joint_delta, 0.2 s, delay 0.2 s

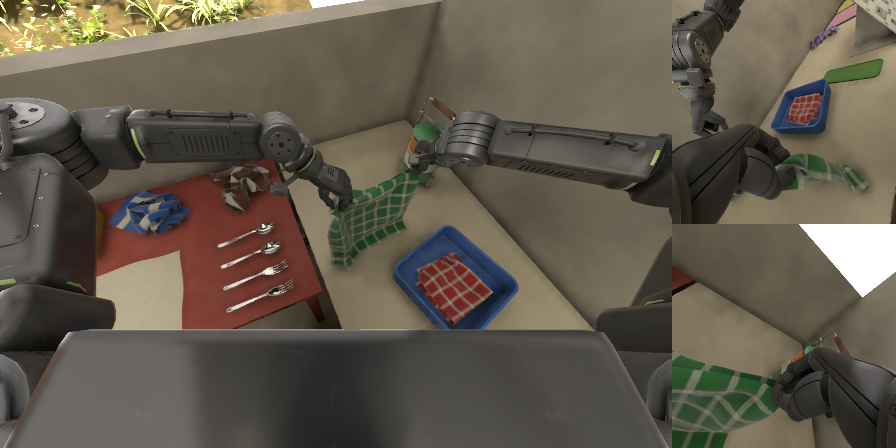R joints 93 58 -104 120 50 -65 74, 515 -204 1038, 0 0 -100, 100 0 0, 0, tips 14 40 101, 20 45 104, 5 46 104, -9 36 47, -18 35 43. L joints 91 36 -103 110 104 -44 -30, 418 1 1027, 0 -1 -100, 10 100 -1, 0, tips 14 -36 102, 19 -48 104, 5 -47 104, -8 -36 47, -18 -35 43. Torso joints 807. Base. Head 0 60. Camera 121 -1 1460, 50 0 -87, 0 -100 0

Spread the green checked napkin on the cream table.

R471444482424472540514500t500509496i499495498m500494497r500500500l500500500 L464496491438507512440500t501490496i499506498m499505498r500501500l500500500 T501 B500500500 E501500
